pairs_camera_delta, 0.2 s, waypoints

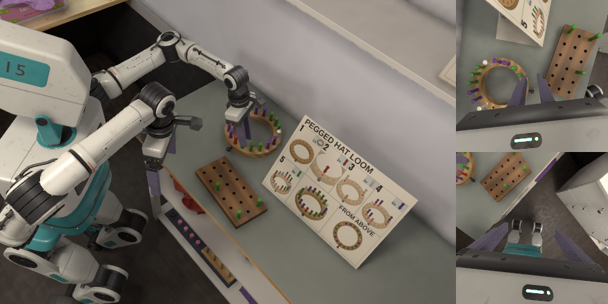R -170 47 1040, -8 61 79, -19 77 -61, 128. L 62 -43 1373, 14 70 70, -48 67 -57, 27. Base. Camera 1178, 8 -61 -79

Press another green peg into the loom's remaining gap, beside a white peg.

R: position x=+0 y=+0 z=+0 | L: position x=-27 y=+36 z=-24 rotation rx=+0.8 ry=+0.1 rz=+1.9 | base forward=+0 left=+0 turn_left=+0.0
